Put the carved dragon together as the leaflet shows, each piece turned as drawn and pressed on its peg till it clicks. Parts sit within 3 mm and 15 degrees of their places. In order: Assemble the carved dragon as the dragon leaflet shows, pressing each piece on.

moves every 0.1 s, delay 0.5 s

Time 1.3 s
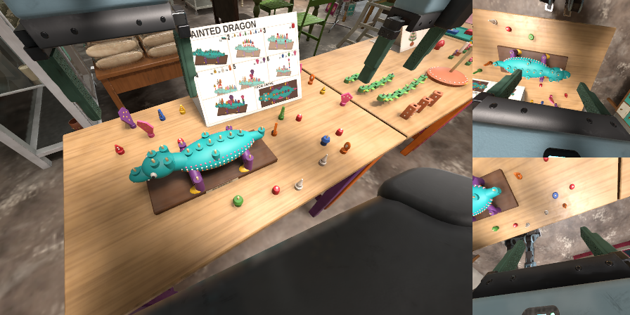C553 R573545336500600501592500539110e628503282 L471538301500600500408500460110e411498255

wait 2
R503501500500501500500
R507503500500503500500
R511506501500505501500
R514509501500506501500e509510494
R516511500500508501500e510512493
R518514499500509501500e511516493
R519518500499509501500e512520494
R517521500498510502500e512524495
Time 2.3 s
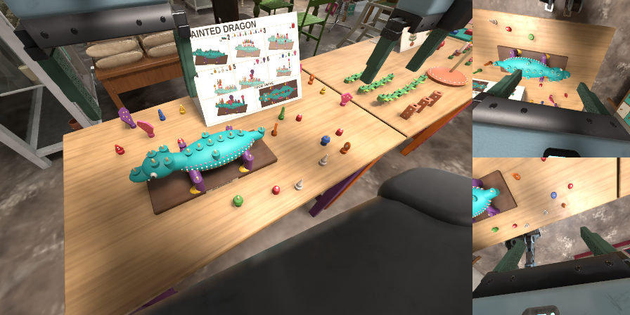C553 R575546336500600501593500536110e629504282 L471538301500600500408500460110e411498255

R515524499498510502500e511526496
R511527499498509502500
R506529500498508502500e507531501
R500531500498508501500e504531504
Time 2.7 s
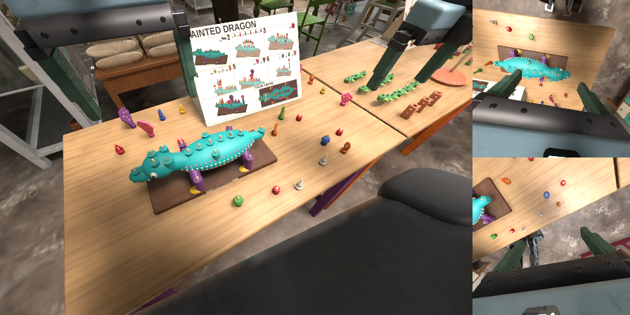C553 R584553336497600501597502523110e635512279 L471538301500600500408500460110e411498255

R495530500498506501500e501531507
R489529501497505501500e498533511
R483528502e495533515
R479527503499502500500e492530517
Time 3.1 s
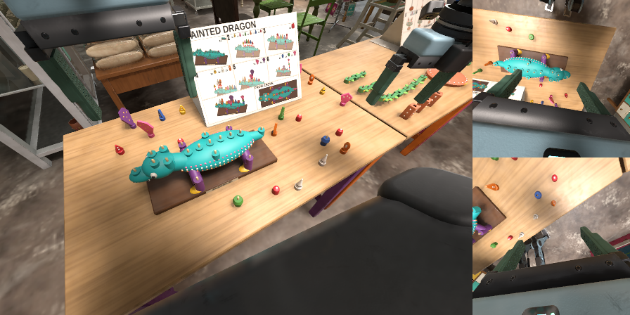C553 R589565336493600498599507508110e639525278 L471538301500600500408500460110e411498255

R476522503499501499500e489525518
R474518504500500498500e487521519
R473516504501499498500e486515519
R473513503501498498500e485513519
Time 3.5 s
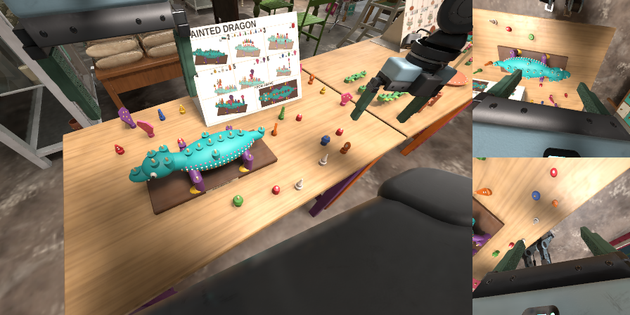C553 R585576337492600495600508500110e639535281 L471538301500600500408500460110e411498255

R474509503502498498500e485510518
R477506503502498498500e486506516
R480505503502498498500e486504515
R483503502503498498500e490503511
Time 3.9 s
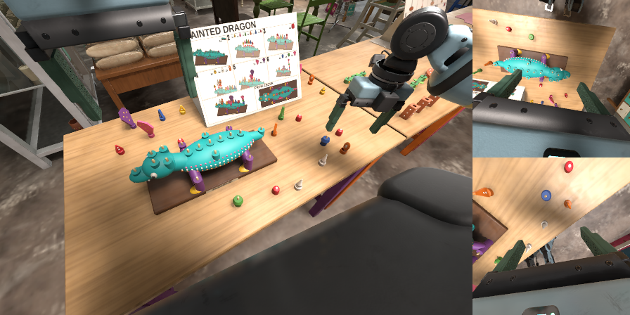C553 R573586338494600495600506500110e632549291 L471538301500600500408500460110e411498255

R487502502503498498500e490501510
R491501501e493500507
R494500501e496500504
R498500500500500500500
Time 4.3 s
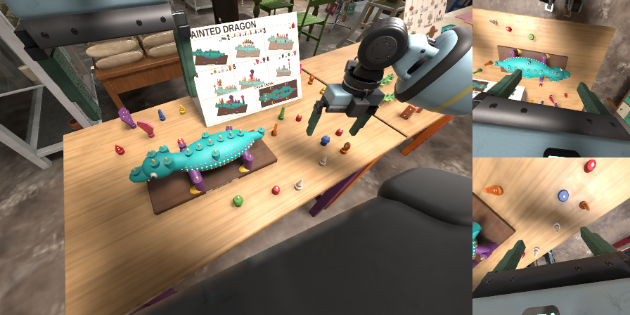C553 R563590340498600497600502503110e626552298 L471538301500600500408500460110e411498255

hold
hold
hold
L490509506500491500460
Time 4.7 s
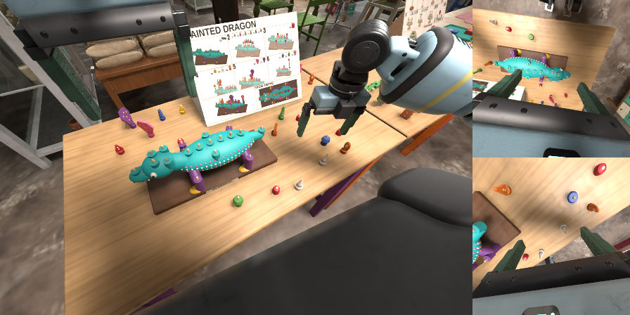C553 R559590340500600500600500505110e623552301 L471538301500600500408500460110e411498255

L479518514500482500460
L468528521500473500460
L461535525500465500460
L458539528500462499460e483517498
L457539528500462499465e486516499
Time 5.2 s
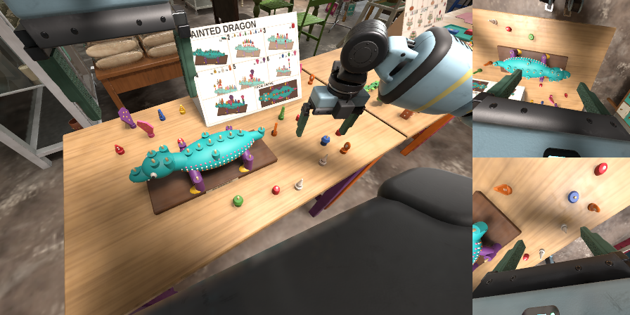C553 R559590340500600500600500505110e623552301 L469539302500600500410499456102e410498255

L457539528500462500500e489518501
L458540528501462501500e492520504
L458541528501462500500e495520506
L457540528500462500500
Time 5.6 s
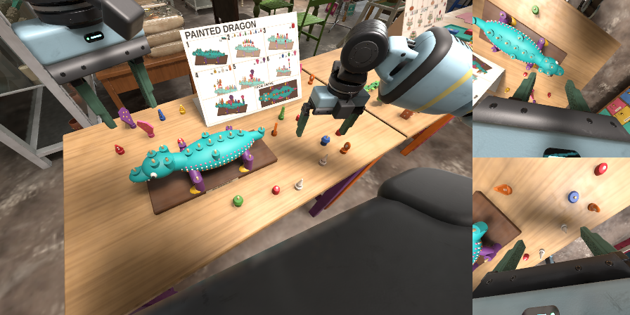C553 R559590340500600500600500505110e623552301 L454554313500600499441499419044e404505254

L457541528500462500500
L458541528501463500500
L459542527500463501500
L461542526500465501500
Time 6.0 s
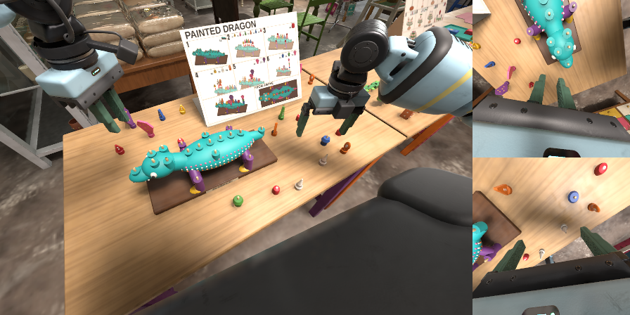C553 R559590340500600500600500505110e623552301 L437569323500600500488500401024e400511255

L468538522501471500500
L476532516501479500500
L488522509500489501500
L498513504
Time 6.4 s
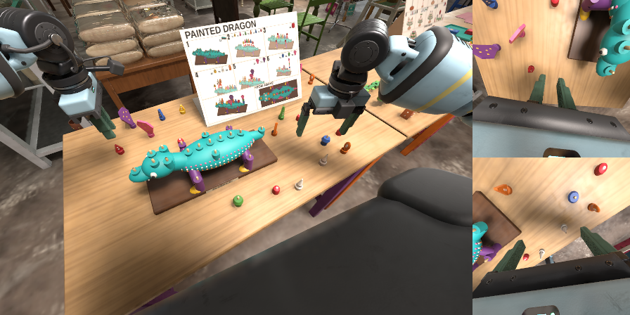C553 R559590340500600500600500505110e623552301 L416589336500600499551499414024e402525261

L501506501501500500500
L501503500
hold
hold
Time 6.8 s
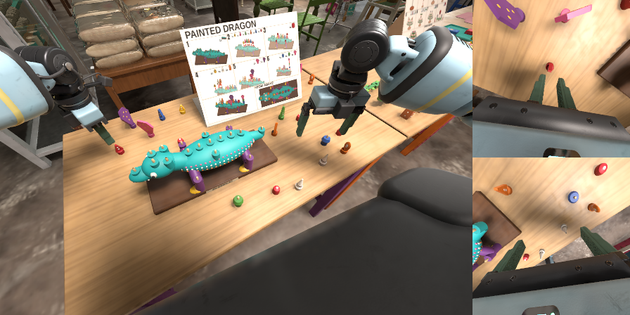C553 R559590340500600500600500505110e623552301 L405603343500600499576500435024e409537267

hold
L500509501500506500500
L500519501500511500500
L500521500499508500500
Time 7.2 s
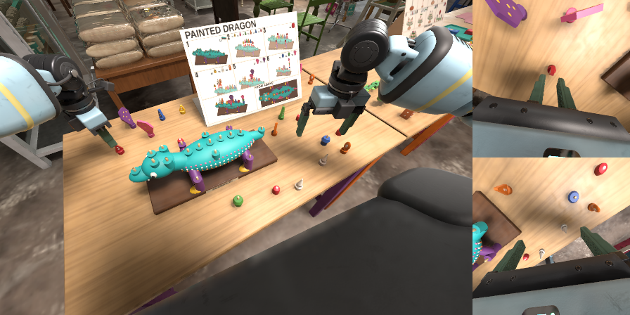C553 R559590340500600500600500505110e623552301 L405605344500600500576500435024e409538267

L500515500
R500500500 L500510500
L500506500501500500476
hold
hold
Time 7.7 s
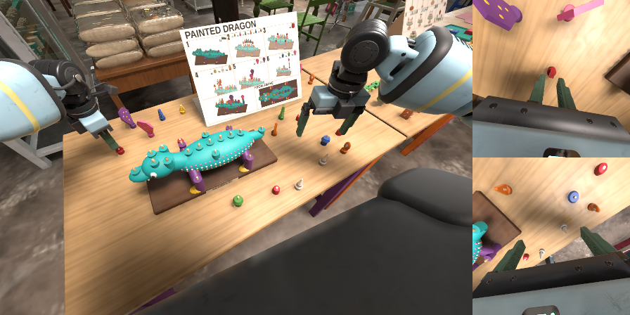C553 R559590340500600500600500505110e623552301 L405610344500600500570500428024e411542268

L500500500
L500498500
L503486499
L510472497
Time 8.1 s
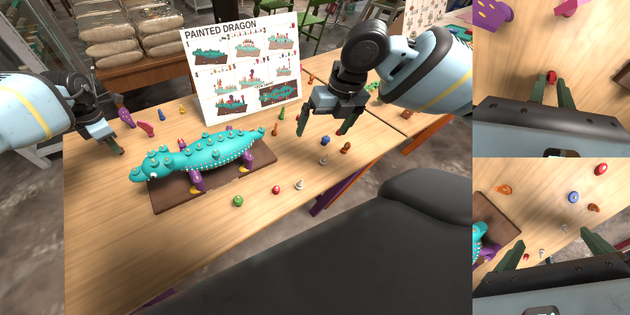C553 R559590340500600500600500505110e623552301 L405614344500600500569500428015e411544268

L523465491
L536467485e486466490
L546470481
L554475477
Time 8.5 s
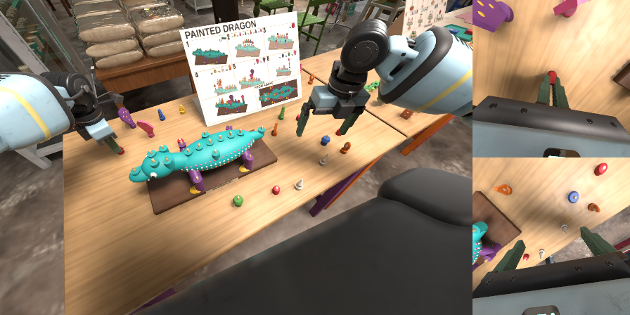C553 R559590340500600500600500505110e623552301 L405613344500600500569500428007e410542268

L551481478499500500500
L542486483
L526493490
L511498496
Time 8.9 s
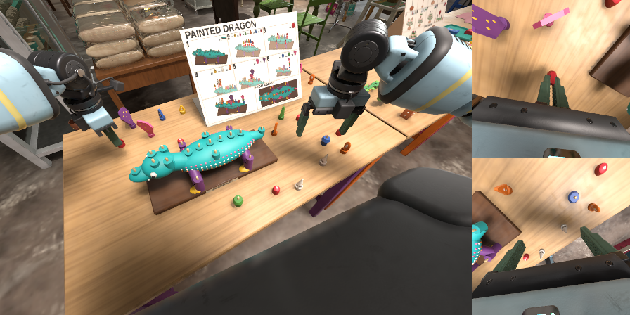C553 R559590340500600500600500505110e623552301 L417599339500600501569501428007e404528263

hold
hold
L500500500
B503498497
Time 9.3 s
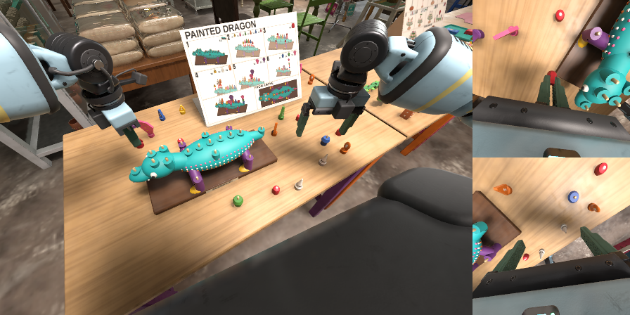C553 R559590340500600500600500505110e623552301 L437592331499600500569501428007e405521262

B511491488
B520483477
B529475468
B535470461
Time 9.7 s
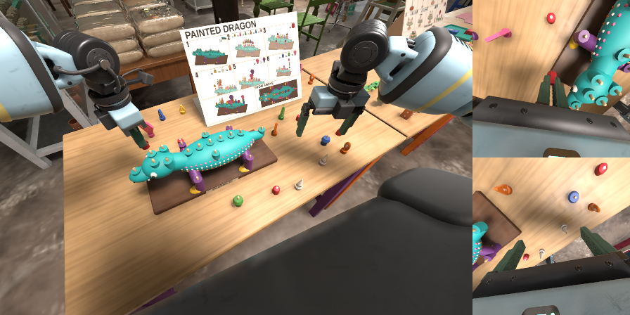C553 R559590340500600500600500505110e623552301 L438591331500600500569500428007e405522262

B538468458
B536469459
B532472463
B526478471
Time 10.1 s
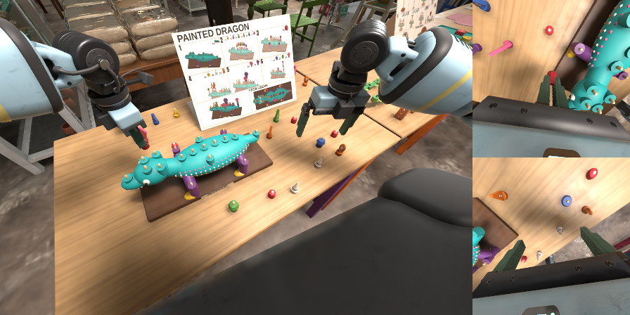C553 R559589340500600500600500505110e623552302 L438591331500600500569500428007e405522263

B517486481
hold
hold
hold
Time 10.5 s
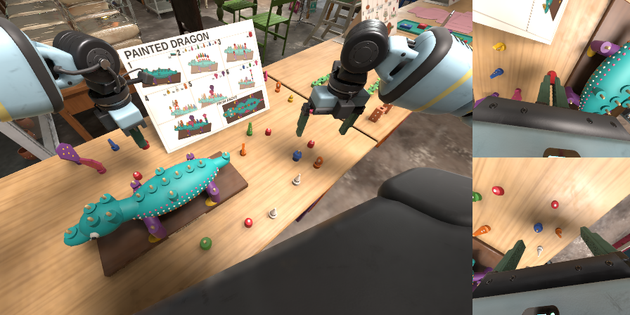C553 R559590340500600500600500505110e625552301 L438592330500600499569500428007e407521265

hold
hold
hold
hold
